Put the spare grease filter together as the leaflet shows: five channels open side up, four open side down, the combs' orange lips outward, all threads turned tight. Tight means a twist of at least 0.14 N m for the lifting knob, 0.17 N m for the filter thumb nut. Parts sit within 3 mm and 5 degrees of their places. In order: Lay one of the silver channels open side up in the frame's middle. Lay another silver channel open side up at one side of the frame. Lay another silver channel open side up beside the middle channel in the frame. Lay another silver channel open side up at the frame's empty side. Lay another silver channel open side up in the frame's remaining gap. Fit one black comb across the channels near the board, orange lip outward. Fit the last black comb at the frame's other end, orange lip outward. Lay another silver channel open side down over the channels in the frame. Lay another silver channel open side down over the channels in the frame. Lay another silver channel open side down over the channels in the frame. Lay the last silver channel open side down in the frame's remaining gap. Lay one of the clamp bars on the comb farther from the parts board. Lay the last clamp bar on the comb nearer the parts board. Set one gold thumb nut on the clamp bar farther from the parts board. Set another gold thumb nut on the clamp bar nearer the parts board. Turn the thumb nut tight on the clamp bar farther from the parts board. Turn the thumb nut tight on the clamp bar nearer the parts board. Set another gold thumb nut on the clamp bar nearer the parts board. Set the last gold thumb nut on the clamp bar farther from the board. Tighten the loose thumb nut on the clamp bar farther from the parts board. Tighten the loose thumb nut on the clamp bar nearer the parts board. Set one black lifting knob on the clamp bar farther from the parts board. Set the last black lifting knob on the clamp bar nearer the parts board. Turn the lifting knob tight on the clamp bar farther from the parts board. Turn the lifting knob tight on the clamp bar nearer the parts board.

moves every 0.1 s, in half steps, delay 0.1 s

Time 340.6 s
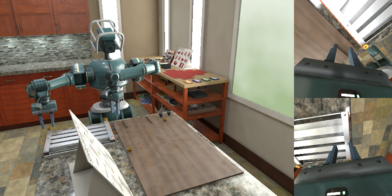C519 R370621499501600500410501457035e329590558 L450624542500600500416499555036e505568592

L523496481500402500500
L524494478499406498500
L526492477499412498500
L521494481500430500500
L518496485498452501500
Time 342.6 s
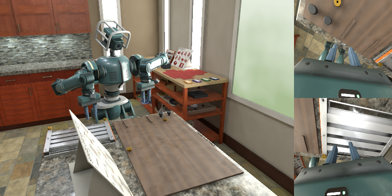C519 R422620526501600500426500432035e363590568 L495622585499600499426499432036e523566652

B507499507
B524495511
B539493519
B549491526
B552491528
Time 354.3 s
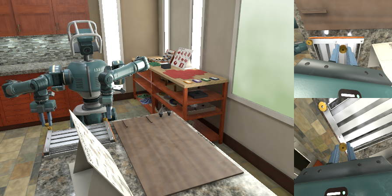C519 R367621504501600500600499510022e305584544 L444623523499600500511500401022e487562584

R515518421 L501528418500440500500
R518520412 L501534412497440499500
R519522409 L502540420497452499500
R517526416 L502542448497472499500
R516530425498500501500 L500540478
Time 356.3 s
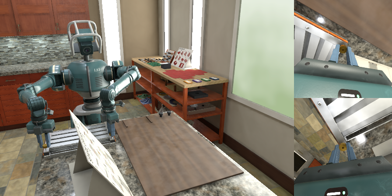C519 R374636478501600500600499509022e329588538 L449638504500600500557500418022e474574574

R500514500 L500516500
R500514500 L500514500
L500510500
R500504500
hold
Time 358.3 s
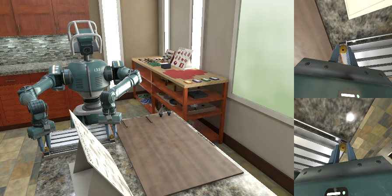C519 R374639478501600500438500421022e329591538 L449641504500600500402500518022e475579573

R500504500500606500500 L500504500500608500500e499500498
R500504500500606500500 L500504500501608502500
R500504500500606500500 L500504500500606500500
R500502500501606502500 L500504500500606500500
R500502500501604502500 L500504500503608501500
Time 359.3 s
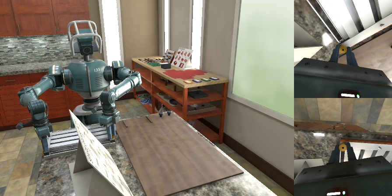C519 R374640478501600499449501586022e329592539 L449641504500600500554500584022e476581573

R500502500500604500500 L500504500500608500500
R500502500500604500500 L500504500500608500500
R500502500500604500500 L499504498500606500500
R500502500500598500500 L499504498502600499500
R500502500500562500500 L499504498500564500500
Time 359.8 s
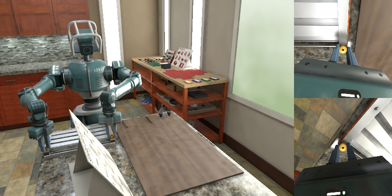C519 R374640478501600499541500591022e329593539 L449641504500600500600500502022e476582574

L499504498500524500500
R500502500500504500500
hold
hold
R500502500500500500514 L499504498500500500514
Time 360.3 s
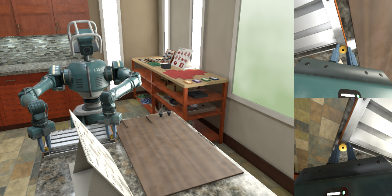C519 R374640478501600499557500582022e329594539 L449641504500600500599500483022e476583573

hold
hold
hold
R500500500500492500500 L500498500500494500500
R500500500500454500500 L500500500500456500500
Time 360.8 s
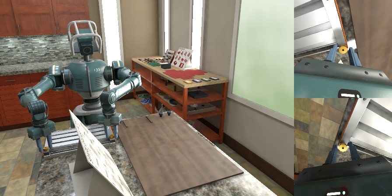C519 R374640478501600499557500582036e329594539 L449642504500600500599500483036e476583573

R500500500500414500500 L500500500500416500500
R500500500500396500500 L500500500500396500500e497490499
R499500498500392500500 L500500500500392500500
R499500498500392500500 L498500501500392500500
R502498499500392500500 L499500503500390500500
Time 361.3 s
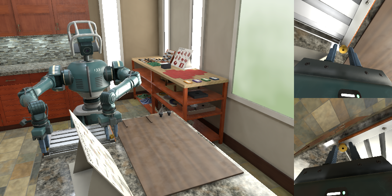C519 R373640478501600499479501598036e329593539 L449642504500600500580500560036e475582573

R502500499500392500500 L500500500500390500500
R500500500500390500500 L502500499500392500500
R500500500500390500500 L500500500500392500500
R500500500500392500500 L500500500499392498500
R500500500500392500500 L500500500499392498500
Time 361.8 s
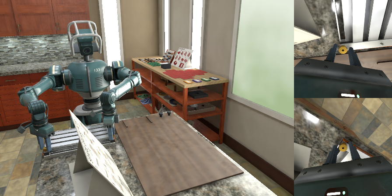C519 R374640477501600499406501534036e329592539 L449642504500600500491500600036e475581573

R500500500500392500500 L500500500500392500500
R500500500500392500500 L500500500500392500500
R500500500500392500500 L500500500500392500500
R500500500502392499500 L500500500500392500500
R500500500502392499500 L500500500500392500500
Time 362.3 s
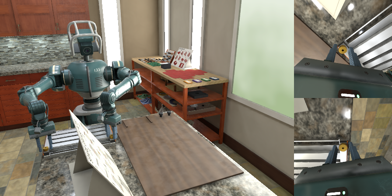C519 R374640478501600499421500439036e329591538 L448642504500600500411500546036e475580573

R500500500500392500500 L500500500499390498500e498488501
R500500500499392498500 L500500500499392498500
R500500500499392498500 L500500500500392500500
R500502500500390500500 L500500500500392500500
R500500500500390500500 L500500500500392500500
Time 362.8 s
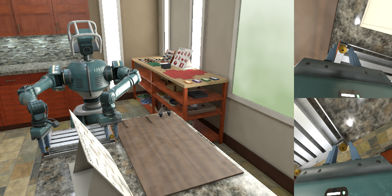C519 R374640478501600499509499400036e328590538 L449642504500600500414500450036e475578573

R500500500500392500500 L500500500500392500500
R500500500500392500500 L500500500500390500500
R500500500500392500500 L500500500500392500500
R500500500500392500500 L500500500500392500500
R500500500500400500500 L500500500500398500500
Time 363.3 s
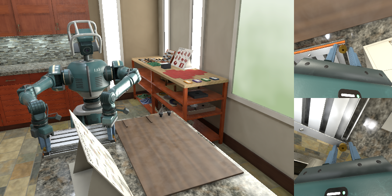C519 R374640478501600499589499455036e328589538 L449642504500600500496500400036e475577573

R500500500500436500500 L500500500500436500500
hold
hold
hold
R500500500500500500464 L500500500500500500464
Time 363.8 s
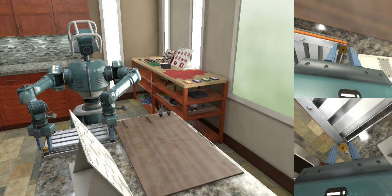C519 R374640478501600499600499491036e328589538 L449642504500600500534500406036e474577573

hold
hold
hold
hold
hold
R500500500500524500500 L500500500500524500500
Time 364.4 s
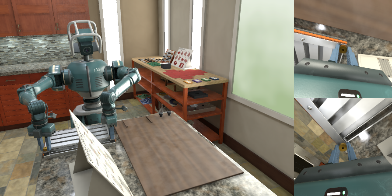C519 R374640478501600499600499492023e328589538 L449642504500600500534500406024e474577573

R500500500500566500500 L500500500500566500500
R500500500500598500500 L500500500500598500500
R500500500500608500500 L500500500500608500500
R500500500500608500500 L500500500500608500500
R500500500500608500500 L500500500500608500500
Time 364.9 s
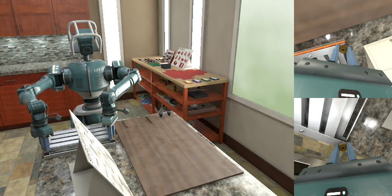C519 R374640478501600499576499435023e328590538 L449642504500600500473500404024e475578573

R500500500500610500500 L500500500500608500500e497498497
R500500500500610500500 L500500500500608500500
R500500500500608500500 L499500498500610500500
R500498500500608500500 L499500498500610500500
R500498500500608500500 L499500498500608500500
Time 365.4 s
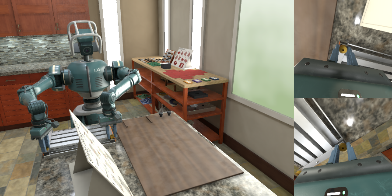C519 R374640478501600499486500401023e328590538 L449642504500600500404500471024e475578573

R500498500500608500500 L499500498500608500500
R500498500500608500500 L499500498501608502500
R500498500500608500500 L499500498501608502500
R500498500500608500500 L499498498501608502500
R500498500500610500500 L497498499501608502500
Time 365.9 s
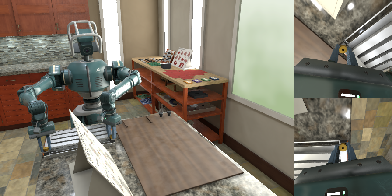C519 R374640478501600499409501459023e328591538 L449642504500600501424500565024e475580573

R500498500500610500500 L497498499501610502500
R500498500500608500500 L497498499501610502500
R500498500500608500500 L498498501501608502500
R500498500500608500500 L498498501501608502500
R500498500500608500500 L498498501501608502500
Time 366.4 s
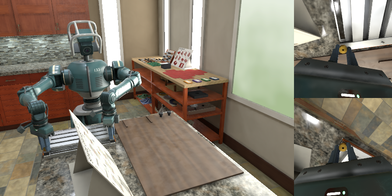C519 R374640478501600499417501555023e328592539 L449642504500600500515500599023e475581573

R500498500500610500500 L498498501501610502500
R500498500500610500500e504510500 L498498501501610502500
R500498500500608500500 L498498501501608502500
R500498500500608500500 L498498501500608500500
R500498500500608500500 L498498501500608500500
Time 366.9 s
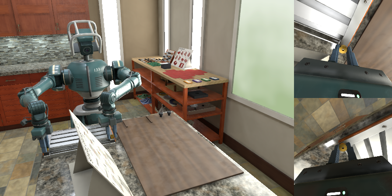C519 R374640478501600499502501600023e329593539 L449642504500600500592500540023e475582573

R500498500500584500500 L498498501501584502500
R500498500500542500500 L499498503501542502500
L499498503500512500500
hold
hold
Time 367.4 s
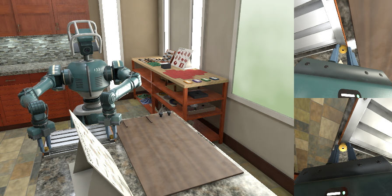C519 R374640478501600499557500582023e329594539 L449642504500600500598500482023e476583573

R500498500500500500512 L498498501500498500513
hold
hold
L502502499500500500500
R500502500500474500500 L502502499500476500500
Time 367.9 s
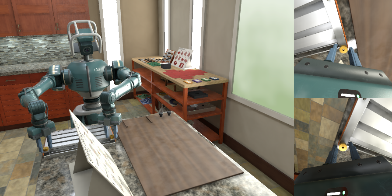C519 R374640478501600499558500582035e329594539 L448642504500600500598500483036e475583573

R500500500500432500500 L501500502500432500500
R498500501500402500500 L501500502500402500500
R498500501500394500500 L500500500500394500500e497488499
R500500500500392500500 L500500500500392500500
R502500499500392500500 L500498500500392500500
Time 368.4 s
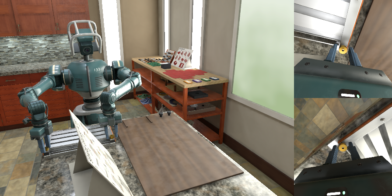C519 R374640478501600499499501600035e329593539 L449642504500600500590500543036e476582573

R502500499500392500500 L500500500500392500500
R500500500500392500500 L502500499500392500500
R500498500500390500500 L500500500500392500500
R500500500500392500500 L500500500499390498500
R500500500500392500500 L500500500499392498500
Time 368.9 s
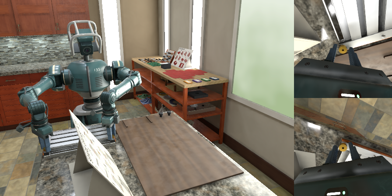C519 R374640478501600499415501552035e329592539 L449642504499600500512500599036e476581573

R500500500500392500500 L500500500500392500500
R500500500500392500500 L500498500500392500500
R500500500500390500500 L500498500500390500500
R500500500500390500500 L500500500500392500500
R500500500500392500500 L500502500500392500500
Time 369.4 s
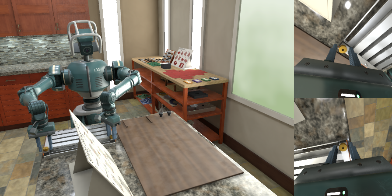C519 R374640478501600500410500456035e329591538 L449642504500600500422500563036e475580573

R500500500500392500500 L500500500500392500500
R500500500502392499500 L500500500500392500500
R500498500502392499500 L500500500500392500500
R500498500500392500500 L500500500500390500500
R500500500499392498500 L500500500502390499500
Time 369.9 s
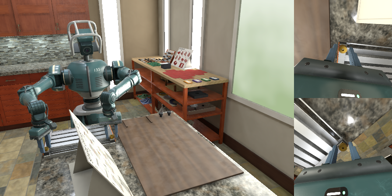C519 R374640478501600500489500401035e329590538 L449642504500600500405500468036e475579573

R500502500500392500500 L500500500501392497500e494490500
R500502500500392500500 L500500500499392498500
R500500500500390500500 L500498500500392500500
R500498500500392500500 L502500499500392500500
R500500500500392500500 L500500500500392500500
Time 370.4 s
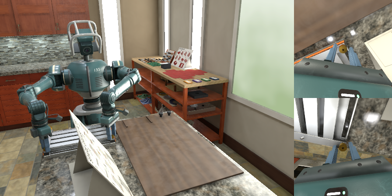C519 R374640478501600499578499438035e328590538 L449642504500600500477500403036e475577573

R500500500502416499500 L500500500500416500500
R500500500500458500500 L500500500500458500500
hold
hold
hold
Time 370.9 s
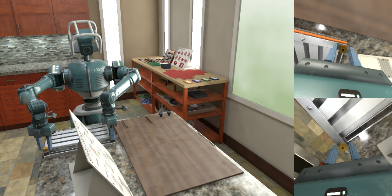C519 R374640478501600499600499492035e328589538 L449642504500600500535500406036e474577573

R500500500500500500464 L500500500500500500464
hold
hold
R500500500
hold
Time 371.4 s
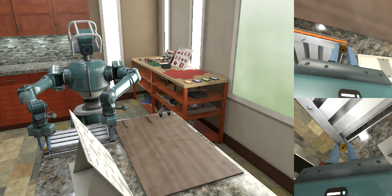C519 R374640478501600499600499492023e328589538 L449642504500600500534500406024e474577573

hold
R500500500500524500500 L500500500500524500500
R500500500500568500500 L500500500500568500500
R500500500500598500500 L500500500500598500500
R500500500500606500500 L500500500500606500500
R500500500500608500500 L500500500500608500500
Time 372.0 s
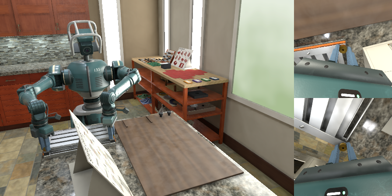C519 R374640478501600499582499443023e328590538 L449642504500600500483500401024e475577573

R500500500500610500500 L500500500500608500500
R500500500500608500500 L500500500500608500500
R500500500500608500500 L500500500500608500500e500498500
R500500500500608500500 L500500500501610502500
R500500500500608500500 L500500500501610502500
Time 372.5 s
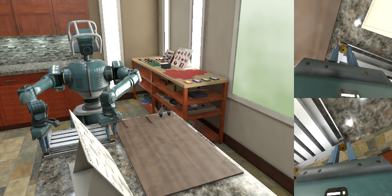C519 R374640478501600499496499400023e328590538 L449642504500600500408500462024e475578573

R500500500500608500500 L500500500500608500500
R500500500500610500500 L499500498500608500500
R500500500500610500500 L499498498500608500500
R500500500500608500500 L499498498500608500500
R500500500500608500500 L500498500501608502500
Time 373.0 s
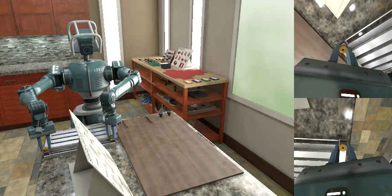C519 R374640478501600499413501450023e329591538 L449642504500600500418500557024e475580573

R500500500500608500500 L498498501501610502500
R500500500500608500500 L498498501501610502500
R500500500500608500500 L498498501501608502500
R500498500500610500500 L498498501501608502500
R500498500500610500500 L498498501501608502500
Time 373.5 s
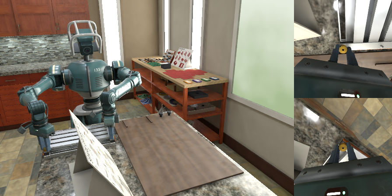C519 R374640478501600499411501546023e328591539 L449642504500600500505500600024e476581573

R500498500500608500500 L498498501501610502500
R500498500500608500500 L498498501501610502500
R500498500500608500500 L498498501500608500500
R500498500500608500500 L498498501500608500500
R500498500500608500500 L498498501500608500500
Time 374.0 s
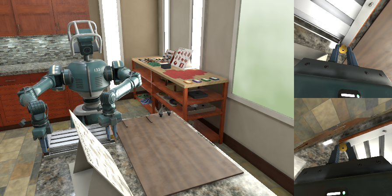C519 R374640478501600499492501600023e328592539 L449642504500600500587500549024e476582573

R500498500500608500500e507510497 L498498501500608500500
R500498500500586500500 L498498501500584500500e497492497
R500498500500542500500 L498498501502542499500
hold
L498498501500502500500
